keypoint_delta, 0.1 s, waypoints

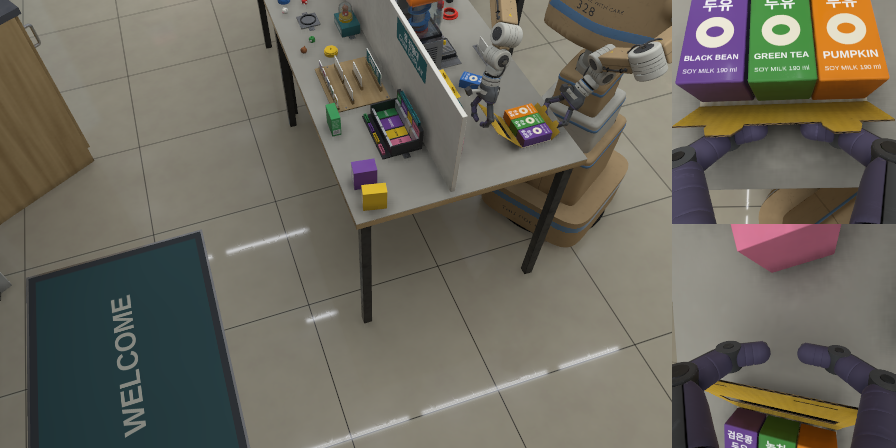R 403 1501 1475, -16 94 -31, -32 25 91, 20, tips 0 -19 130, 0 18 131. L 658 1570 1546, -66 72 -21, -31 0 95, 25, tips 0 21 130, 0 -20 131. Base. Camera 2342, -4 81 58, 100 5 0

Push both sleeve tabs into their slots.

R530479510500500503503498495t500501500i500500500 L486491496499497495496497503t500500500i500500500 B500500500
